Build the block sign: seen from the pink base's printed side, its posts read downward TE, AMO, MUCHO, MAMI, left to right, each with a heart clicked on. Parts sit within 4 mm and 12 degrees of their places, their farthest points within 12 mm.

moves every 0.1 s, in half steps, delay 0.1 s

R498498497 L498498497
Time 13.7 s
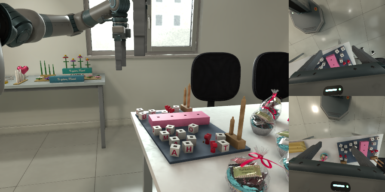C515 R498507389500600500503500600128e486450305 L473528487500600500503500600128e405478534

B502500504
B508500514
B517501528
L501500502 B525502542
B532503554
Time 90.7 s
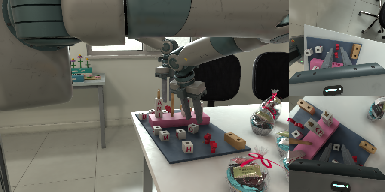C515 R550576447528593525566500425041e567485359 L529575505500600499585501552030e455475534

hold
L500498500
hold
hold
R499510498
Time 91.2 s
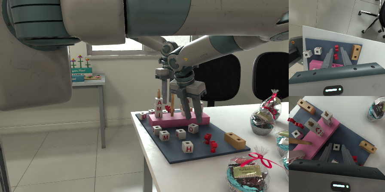C515 R550576447528593525566500425041e567484359 L529575506500600500585500552030e455475534

R499524498
R499544498
R499556498
R499548498
R499530498
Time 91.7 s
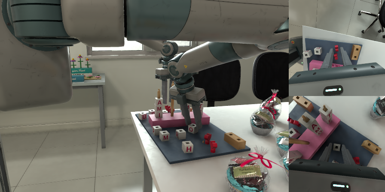C515 R550584447528593525566500425041e567490360 L529575506500600500585500552030e455475534

R499512498500500500500
hold
hold
R499498498500500500460
hold
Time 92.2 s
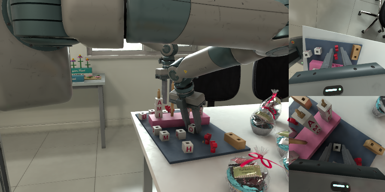C515 R550586447528593525566500425028e567492360 L529575506500600500585500552030e455475534

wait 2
R497496499
R497484499
R497466499500498500500e502474499
R497442502498488501500e504452495
R493422505497476502500e502432489
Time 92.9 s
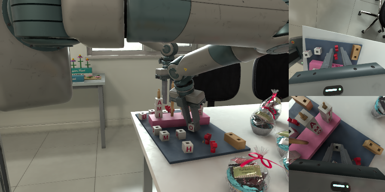C515 R550582447527593525567500426028e567488360 L529575506500600500585500552030e455476534

R490412507494464502500e501428484
R487410509494458502500e498430487
R485412513495456503500e497434485
R481412518495454503500
R478414520498454504500
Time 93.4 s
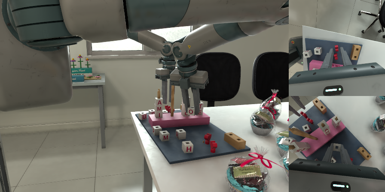C515 R547564450518594528585499448028e567473357 L529575506500600500585500552030e455475534

R475416524498454504500
R472420527499454503500
R468420532501454502500
R466424536503452501500
R464426539503452501500e489466520
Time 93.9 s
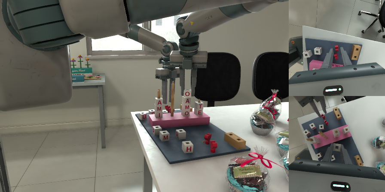C515 R542549455508595531597500475028e566466356 L529575506500600500585500552030e455475534

R462430543503454501500e490472524
R457434547504454499500
R453442552504456499500
R451452553507458500500
R460476544506468501500
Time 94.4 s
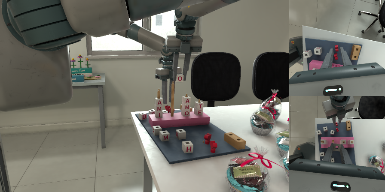C515 R533535465496594535599500511028e563460363 L529575506500600500585500552030e455475534

R471500532504480499500
R483510517
hold
hold
hold
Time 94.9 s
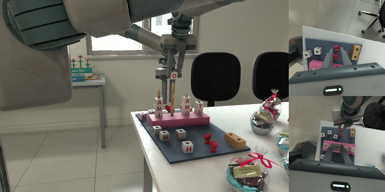C515 R529536470493593536598500519028e563461366 L529575506500600500585500552030e455475534

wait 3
R501498497
hold
R501498497
hold
hold
R498508497
R498518497
R498530497501498502500
R499538498
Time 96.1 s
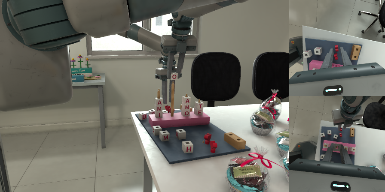C515 R530538470493593536598500519028e563463366 L529575506500600500585500552030e455475534

R499550498
R499564498502500499500e504534509 L499500498
R499588496 L499512498
R499610496 L497528499
R499626496500500500500 L497544499
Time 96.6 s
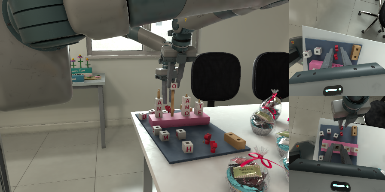C515 R530550470493593536598500520028e564471368 L529576506500600500585500552030e455476534

R499628498 L499552498
R501612497 L499542498
R498588497e499560513 L499524498502500499470
R498560497e498536508
R498536497e497524509
